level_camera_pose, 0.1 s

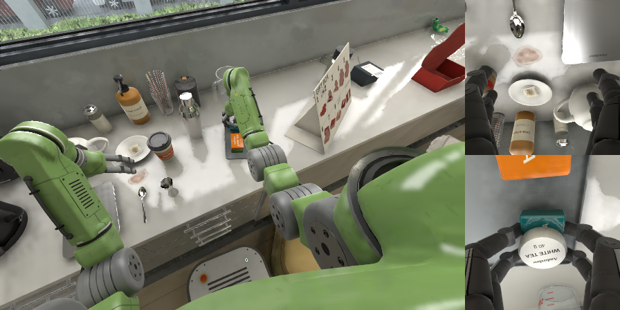R 15 625 600, 0 99 16, -100 0 0, 45, tips 18 -30 146, 18 31 146, -18 31 146, -18 -30 145. L -400 515 275, -11 95 29, -94 -1 -34, 126, tips 18 73 147, 18 -72 147, -18 -72 147, -18 72 147. Base. Head -20 56. Camera 655, 0 83 56, 100 0 0
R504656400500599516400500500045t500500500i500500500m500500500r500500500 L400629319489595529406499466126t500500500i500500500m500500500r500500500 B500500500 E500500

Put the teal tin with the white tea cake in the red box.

R506646399500599516400500500030t500534484i500450473m500452475r500547476 L412627323491596527405500470107t500488500i500511500m500511500r500489500
